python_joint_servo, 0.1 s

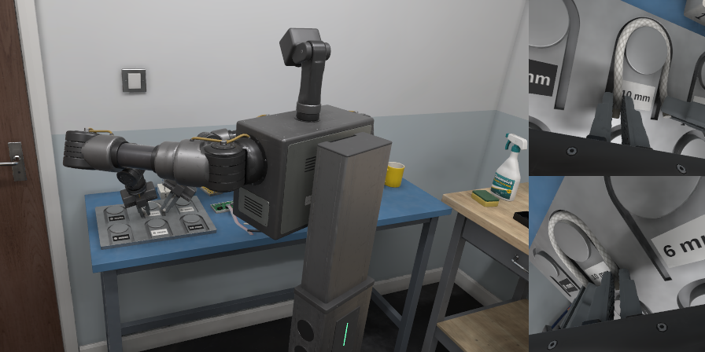R joints 76 1 -94 76 -48 -15 19, 572 124 33, 24 50 -83, -62 -58 -53, 8. L joints 88 37 -111 95 -45 -5 -51, 591 198 30, 24 -32 -92, -33 -91 23, 12. Torso joints 763. Base. Camera -722 876 810, 67 -63 -39, -67 -74 6
right.servo_j([1.335, 0.025, -1.648, 1.322, -0.832, -0.263, 0.334])
right.gripper.move(0.008)
left.servo_j([1.544, 0.639, -1.937, 1.659, -0.779, -0.089, -0.898])
left.gripper.move(0.012)
torso.move(0.763)
base.move(0.000, 0.000, 0.000)

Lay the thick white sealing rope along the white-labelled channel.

right.servo_j([1.352, -0.007, -1.657, 1.271, -0.869, -0.221, 0.320])
right.gripper.move(0.000)
left.servo_j([1.521, 0.684, -1.912, 1.631, -0.733, 0.004, -0.936])
left.gripper.move(0.013)
base.move(0.000, 0.000, 0.001)
